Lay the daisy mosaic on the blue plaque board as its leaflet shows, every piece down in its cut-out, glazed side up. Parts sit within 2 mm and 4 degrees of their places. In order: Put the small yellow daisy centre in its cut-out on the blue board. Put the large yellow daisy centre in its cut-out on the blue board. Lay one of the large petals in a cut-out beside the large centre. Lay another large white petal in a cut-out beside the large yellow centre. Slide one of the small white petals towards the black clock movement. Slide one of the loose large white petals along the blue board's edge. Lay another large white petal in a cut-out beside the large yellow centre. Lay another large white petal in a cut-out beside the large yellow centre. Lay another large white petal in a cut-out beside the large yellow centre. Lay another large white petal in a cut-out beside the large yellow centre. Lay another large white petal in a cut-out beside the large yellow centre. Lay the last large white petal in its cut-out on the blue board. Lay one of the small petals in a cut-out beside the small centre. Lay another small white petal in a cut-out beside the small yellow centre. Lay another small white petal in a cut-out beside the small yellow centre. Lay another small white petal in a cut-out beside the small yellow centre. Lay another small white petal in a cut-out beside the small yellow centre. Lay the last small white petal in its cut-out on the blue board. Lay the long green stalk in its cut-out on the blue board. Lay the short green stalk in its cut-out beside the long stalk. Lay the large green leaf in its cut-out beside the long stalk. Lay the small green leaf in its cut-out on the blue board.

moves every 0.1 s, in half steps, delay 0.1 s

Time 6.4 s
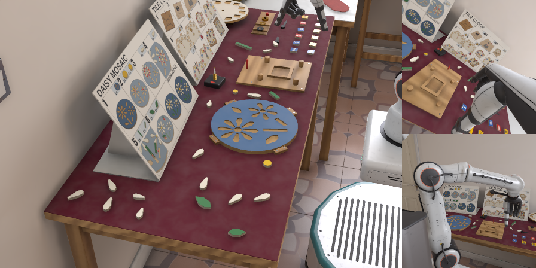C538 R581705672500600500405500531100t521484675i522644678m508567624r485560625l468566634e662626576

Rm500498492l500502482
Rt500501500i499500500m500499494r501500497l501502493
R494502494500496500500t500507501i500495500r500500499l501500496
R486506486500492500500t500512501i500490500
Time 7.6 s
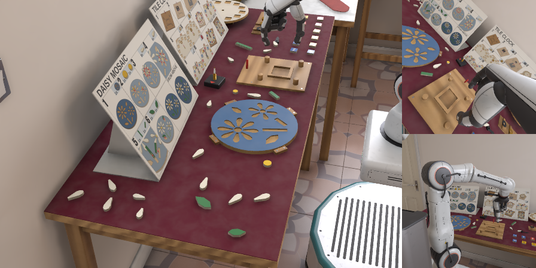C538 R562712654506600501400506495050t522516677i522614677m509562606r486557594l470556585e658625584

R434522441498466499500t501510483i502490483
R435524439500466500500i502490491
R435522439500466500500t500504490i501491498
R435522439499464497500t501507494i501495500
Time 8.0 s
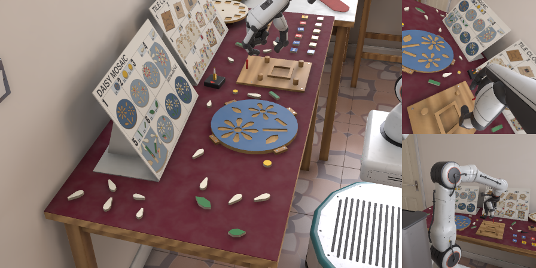C538 R548718641508600503405509469030t523529661i524599657m509562606r486557594l470556585e650626590

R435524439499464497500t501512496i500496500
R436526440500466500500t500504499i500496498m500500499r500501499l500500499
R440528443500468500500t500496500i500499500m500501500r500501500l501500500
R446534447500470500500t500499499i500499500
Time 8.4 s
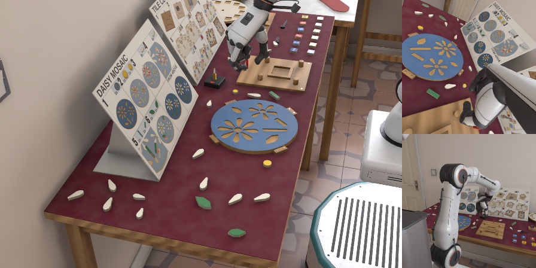C538 R534723628510599507417512445017t523538655i524593656m509561605r486557594l470556585e638628596

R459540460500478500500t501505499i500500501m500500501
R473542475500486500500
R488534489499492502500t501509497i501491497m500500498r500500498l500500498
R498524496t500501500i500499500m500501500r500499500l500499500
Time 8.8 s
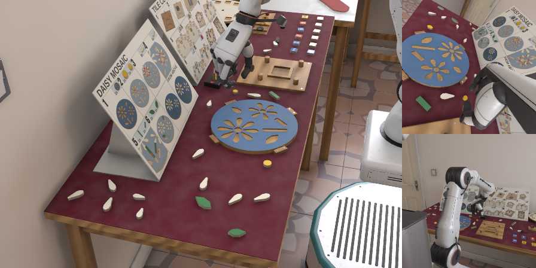C538 R525732619511599509428514432016t524539655i524592657m509562605r486557594l470556585e628632598

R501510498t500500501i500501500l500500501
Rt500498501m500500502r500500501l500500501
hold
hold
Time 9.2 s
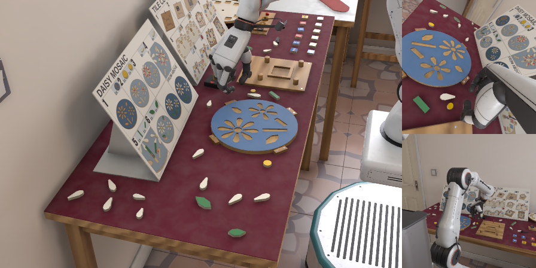C538 R524735618510599509429513431014t524541655i525591656m509562605r486557594l470555585e626633599

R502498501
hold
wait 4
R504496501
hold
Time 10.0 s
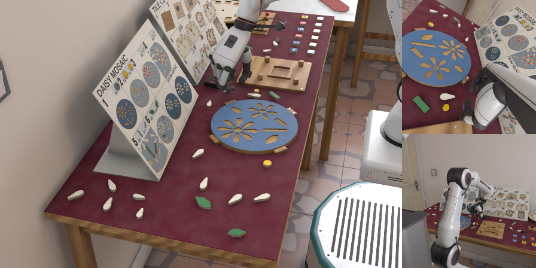C538 R524735619509599509429513431014t524541654i525592656m509562606r486557594l470556585e626633599

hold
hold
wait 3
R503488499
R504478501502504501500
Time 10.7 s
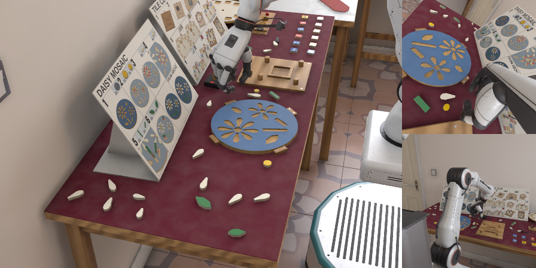C538 R525735619510599509429513431014t524541654i525592656m509562606r486557594l470556585e627632599

R509478501502514501500
R514488500500524500500
R519494501500530500500
R522496503499534502500
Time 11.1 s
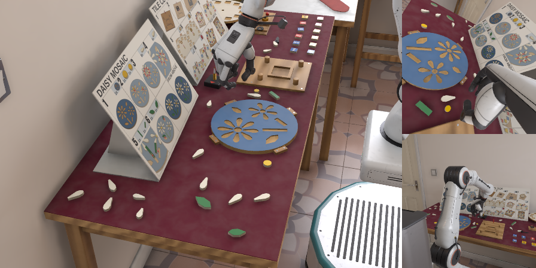C538 R526731619511599508421513440014t524541654i525592656m509562606r486557594l470556585e631631597

R523496501499536502500
R523498501500536500500
R523498501502536501500
R522498503502536501500
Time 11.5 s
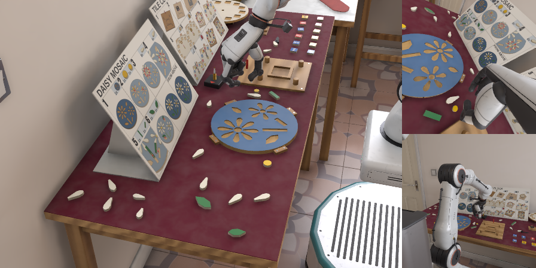C538 R531731619512599504408513464014t524541654i525592656m509562606r486557594l470556585e639628593

R522498503500536500500
R522498503500534500500
R523498501503534499500
R523498501503536499500
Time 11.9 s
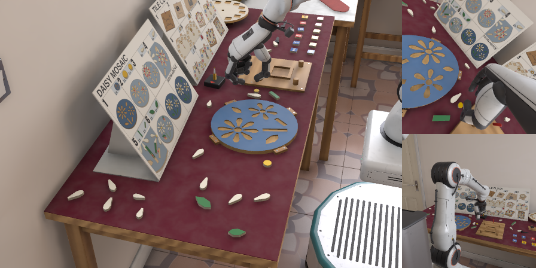C538 R536731620512599500401512490014t524541654i525592656m509562606r486557594l470556585e647626589

R521502502502534501500
R518506502500530500500
R516510501501524498500
R513514502503520499500
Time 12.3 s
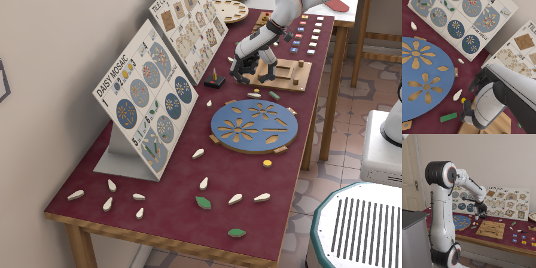C538 R540732620512599497402512515014t524541654i525592656m509562606r486557594l470556585e653625586

R510516499502512501500
R506516499500504500500
R502510501
hold
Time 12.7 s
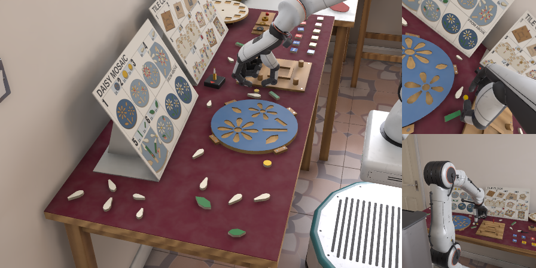C538 R541736620512599497403512522014t524541654i525592656m509562606r486557594l470556585e655625585

hold
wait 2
R500502500
R500506500
R501510498
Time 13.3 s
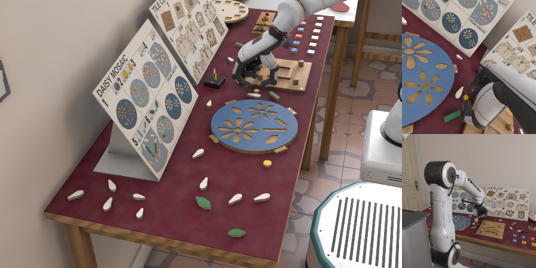C538 R541736620512599497403513522014t524541654i525592656m509562606r486557594l470556585e654625585

R501508498
R500506500
R502506501
R502506501
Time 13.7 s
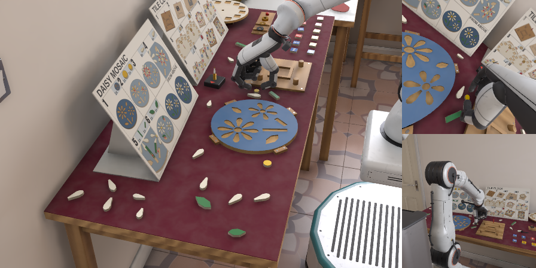C538 R541738620512599497403513522014t524541654i525592656m509562606r486557594l470556585e653625586

R502506501
R502506501
R503506499
R501506498
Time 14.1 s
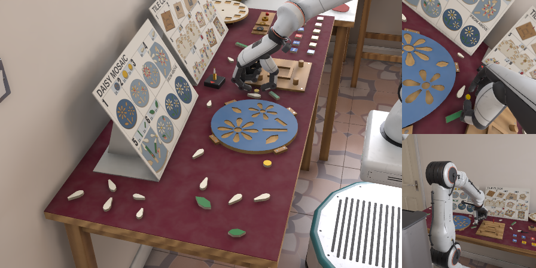C538 R541740620512599497403513522014t524541654i525592656m509562606r486557594l470556585e653625586

R500506500
R502506501
R502504501
R502498501
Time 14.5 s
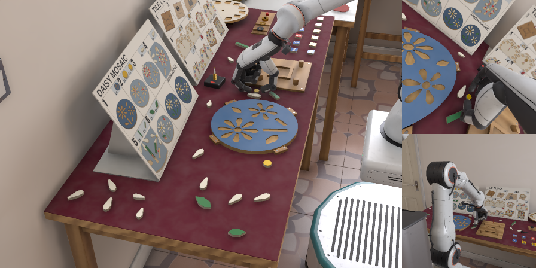C538 R541741620512599497403512522014t524541654i525591656m509562606r486557594l470556585e652626586

Ri499501501
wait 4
Rt500503500i500497500
Rt500505500i500495500
hold
Ri501495500
